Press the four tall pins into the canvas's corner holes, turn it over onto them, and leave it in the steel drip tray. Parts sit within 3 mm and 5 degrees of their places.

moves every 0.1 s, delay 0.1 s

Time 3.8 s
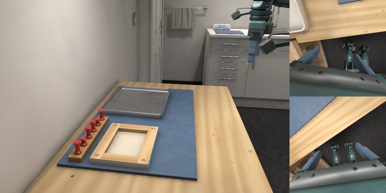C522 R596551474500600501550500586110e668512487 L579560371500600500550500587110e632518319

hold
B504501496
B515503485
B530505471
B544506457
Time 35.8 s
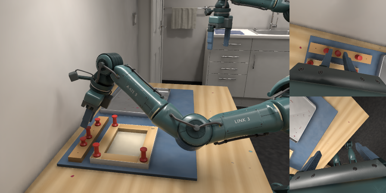C522 R579550527500600501575499566110e652511516 L451596433459591507516500599034e530582395

L499501501
L499500500
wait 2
L500500500
hold
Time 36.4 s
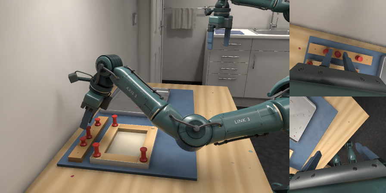C522 R579551527500600501575499566110e652511516 L450596433458591507516500599034e530582395

hold
hold
hold
L500501500
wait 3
L500504502
L500509503
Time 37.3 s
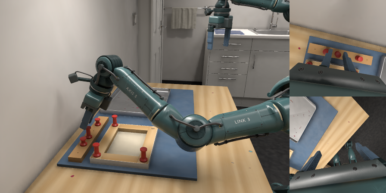C522 R579551527500600501575499566110e652511516 L450597433458591507516500599034e530582395

L500516503
L499520501
L499518500
L500513500
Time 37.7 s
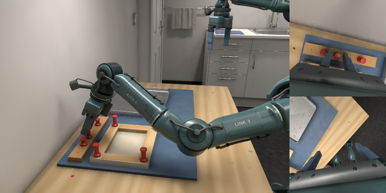C522 R579551527500600501575499566110e652511516 L450604434458591507516500599034e531586394

L500507500
hold
hold
hold
L500500500500500500466
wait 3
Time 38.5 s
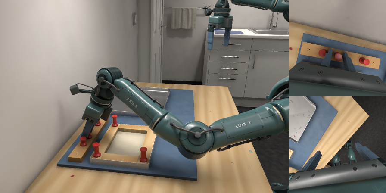C522 R579551527500600501575499566110e652511516 L450606434458591507516500599034e531586393

hold
hold
hold
hold
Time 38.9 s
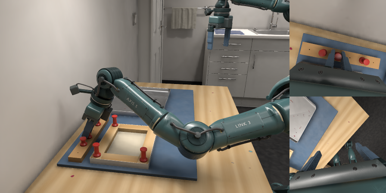C522 R579551527500600501575499566110e652511516 L450606434458591507516500599019e531586393

L500496500
L500488500
L503476500
L506463501
